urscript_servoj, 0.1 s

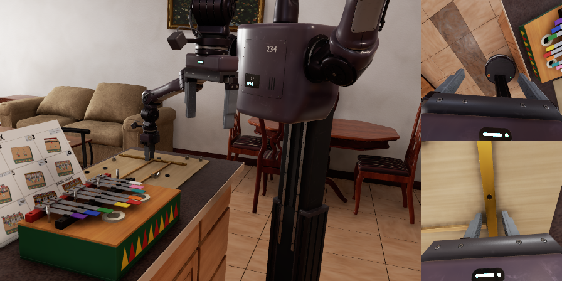R joints 148 117 -146 22 -69 -8 63, 53 -762 22, 0 0 -100, -84 -54 0, 40. L joints 143 31 -132 103 -72 40 152, 477 185 411, 0 0 -100, 0 -100 0, 110. Torso joints 918. Base. Camera 956 774 548, -62 -75 -24, -78 63 5
servoj([2.5909, 2.0445, -2.5436, 0.3920, -1.1965, -0.1436, 1.1012]) # right
rq_move(163) # right
servoj([2.5008, 0.5478, -2.2964, 1.8002, -1.2524, 0.7036, 2.6478]) # left
rq_move(0) # left
set_torso([0.918])
set_base([0.000, 0.000, 0.0000])

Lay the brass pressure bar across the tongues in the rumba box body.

servoj([2.5972, 2.0421, -2.5489, 0.3877, -1.1988, -0.1447, 1.1008]) # right
rq_move(255) # right
servoj([2.4997, 0.5468, -2.2971, 1.7980, -1.2521, 0.7038, 2.6466]) # left
set_base([0.000, 0.000, 0.0001])
